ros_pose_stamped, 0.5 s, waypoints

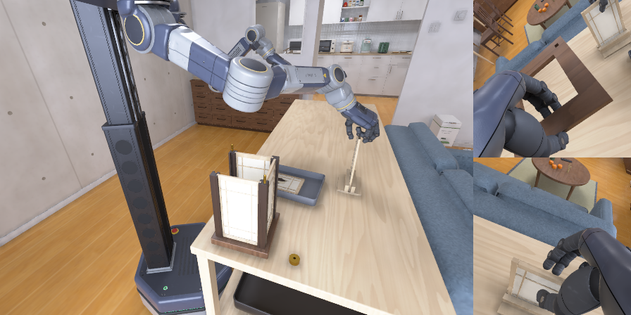R 695 -231 195, 17 26 -95, 85 -53 0, 26, tips 15 26 124, 23 68 125, 6 68 125, -10 40 66, -21 39 60. L 517 89 302, 3 -1 -100, -89 45 -3, 24, tips 16 -26 124, 24 -66 125, 5 -65 125, -10 -43 56, -22 -41 51. Base. Camera 222 -891 512, 8 88 -47, 99 -11 -3
right_pose: {position: {x: 0.6946, y: -0.2310, z: 0.1948}, orientation: {x: -0.863, y: -0.481, z: -0.139, w: 0.076}}
right_gripper: {position: 0.0263}
right_thumb: {thumb_x: 0.0151, thumb_y: 0.0262, thumb_z: 0.1242}
right_index: {index_x: 0.0235, index_y: 0.0675, index_z: 0.1251}
right_middle: {middle_x: 0.0059, middle_y: 0.0675, middle_z: 0.1253}
right_ring: {ring_x: -0.0098, ring_y: 0.0402, ring_z: 0.0658}
right_little: {little_x: -0.0214, little_y: 0.0389, little_z: 0.0599}
left_pose: {position: {x: 0.5167, y: 0.0893, z: 0.3023}, orientation: {x: -0.523, y: 0.852, z: -0.014, w: 0.008}}
left_gripper: {position: 0.0243}
left_thumb: {thumb_x: 0.0162, thumb_y: -0.0261, thumb_z: 0.1244}
left_index: {index_x: 0.0243, index_y: -0.0659, index_z: 0.1248}
left_middle: {middle_x: 0.0052, middle_y: -0.0647, middle_z: 0.1250}
left_ring: {ring_x: -0.0097, ring_y: -0.0430, ring_z: 0.0560}
left_little: {little_x: -0.0220, little_y: -0.0415, little_z: 0.0506}
base: {forward: 0.0000, left: 0.0000, turn_left: 0.000}

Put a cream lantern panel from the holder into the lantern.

right_pose: {position: {x: 0.6944, y: -0.2317, z: 0.1947}, orientation: {x: -0.861, y: -0.483, z: -0.136, w: 0.077}}
right_gripper: {position: 0.0155}
right_thumb: {thumb_x: 0.0151, thumb_y: 0.0321, thumb_z: 0.1242}
right_index: {index_x: 0.0235, index_y: 0.0621, index_z: 0.1252}
right_middle: {middle_x: 0.0059, middle_y: 0.0606, middle_z: 0.1254}
right_ring: {ring_x: -0.0099, ring_y: 0.0404, ring_z: 0.0649}
right_little: {little_x: -0.0209, little_y: 0.0389, little_z: 0.0595}
left_pose: {position: {x: 0.5168, y: 0.0895, z: 0.3024}, orientation: {x: -0.523, y: 0.852, z: -0.014, w: 0.009}}
left_gripper: {position: 0.0094}
left_thumb: {thumb_x: 0.0152, thumb_y: -0.0511, thumb_z: 0.1164}
left_index: {index_x: 0.0230, index_y: -0.0554, index_z: 0.1215}
left_middle: {middle_x: 0.0058, middle_y: -0.0504, middle_z: 0.1191}
left_ring: {ring_x: -0.0099, ring_y: -0.0424, ring_z: 0.0558}
left_little: {little_x: -0.0213, little_y: -0.0415, little_z: 0.0514}
base: {forward: -0.0003, left: -0.0004, turn_left: 0.000}
